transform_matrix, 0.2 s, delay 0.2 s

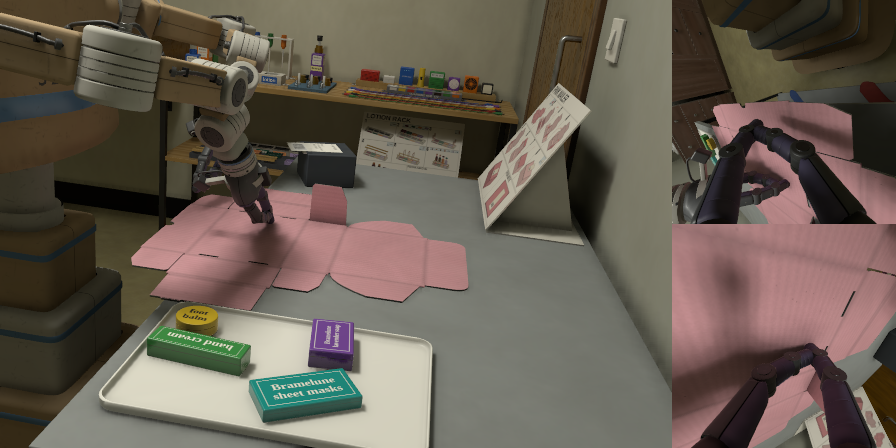R 434 44 788, 22 48 -85, -14 88 46, 0, tips 0 25 137, 0 33 156. L 291 136 814, -6 -62 -79, 16 77 -62, 0, tips 0 -27 136, 0 -34 156. Base. Camera 708 -1078 1212, -12 93 -33, 98 17 10
right matrix: -0.966 -0.140 0.216 0.434 -0.021 0.879 0.477 0.044 -0.256 0.456 -0.852 0.788; gripper: 0.000; thumb: 0.000 0.025 0.137; index: 0.000 0.033 0.156
left matrix: -0.985 0.162 -0.057 0.291 0.162 0.771 -0.616 0.136 -0.055 -0.616 -0.786 0.814; gripper: 0.000; thumb: 0.000 -0.027 0.136; index: 0.000 -0.034 0.156
base: 0.000 0.000 0.000

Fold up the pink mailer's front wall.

right matrix: -0.967 -0.134 0.217 0.433 -0.026 0.898 0.439 0.043 -0.254 0.418 -0.872 0.777; thumb: 0.000 0.031 0.132; index: 0.000 0.002 0.150
left matrix: -0.969 -0.065 0.240 0.237 -0.248 0.279 -0.928 0.120 -0.007 -0.958 -0.287 0.763; thumb: 0.000 -0.033 0.131; index: 0.000 -0.022 0.155
